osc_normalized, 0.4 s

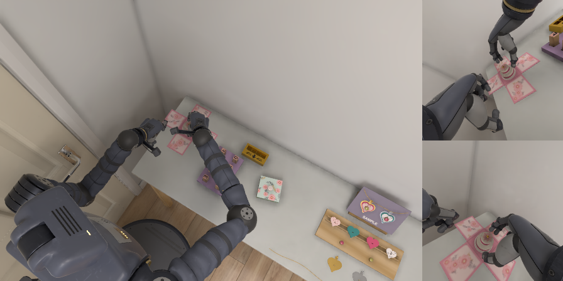R 603 85 85, -8 29 -95, 88 46 7, 50, tips 15 14 124, 24 79 125, 6 79 125, -10 40 66, -22 39 59. L 495 162 91, 6 -1 -100, -100 -5 -6, 30, tips 16 -16 107, 16 -78 108, 6 -44 74, -10 -40 66, -21 -39 60. Base. Camera 195 -293 1328, 31 20 -93, 56 -83 0

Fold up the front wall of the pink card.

[-0.136, -0.079, 0.053, -0.062, 0.020, 0.420, -0.03, 0.000, 0.000, 0.000, 0.000, 0.000, 0.000, 0.000, 0.000, 0.000, 0.000, 0.000, 0.000, 0.000, 0.000, 0.000, 0.000, 0.000, 0.000, 0.000, 0.000, 0.000, 0.38, 0.000, 0.000, 0.000, 0.000, 0.000, 0.000, 0.000, 0.000, 0.000, 0.000, 0.000, 0.000, 0.000, 0.000, 0.000, 0.000, 0.000, 0.000]
